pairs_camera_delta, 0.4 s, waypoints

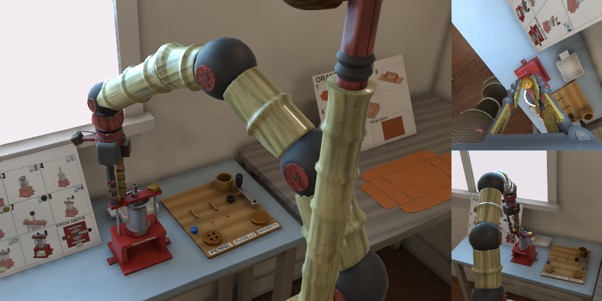R -285 114 1427, -3 83 55, 1 -55 84, 25. Camera 1118, 3 -83 -55

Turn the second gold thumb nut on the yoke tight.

position x=+6 y=+0 z=-1 rotation rx=-0.3 ry=+13.3 rz=+8.4 grip=-25
